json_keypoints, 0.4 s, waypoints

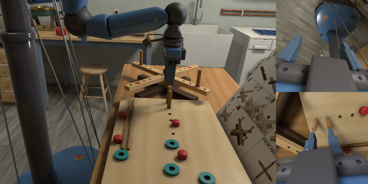R 366 -367 133, 1 1 -100, -38 -93 -2, 30. L 165 205 176, 0 0 -100, 0 -100 0, 94. Base. Camera -48 -1035 438, 36 83 -42, 92 -39 3
{"right": {"points": [364.9, -368.4, 252.6, 375.7, -343.4, 133.1, 356.7, -390.0, 132.2]}, "left": {"points": [165.3, 204.8, 295.6, 165.3, 147.8, 175.6, 165.2, 261.8, 175.6]}, "base": [0.0, 0.0, 0.000]}

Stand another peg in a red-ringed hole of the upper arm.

{"right": {"points": [363.8, -386.9, 247.7, 374.6, -364.3, 127.7, 353.4, -410.0, 127.7]}, "left": {"points": [165.3, 205.1, 295.5, 165.3, 148.1, 175.5, 165.3, 262.1, 175.5]}, "base": [0.0, 0.1, 0.000]}
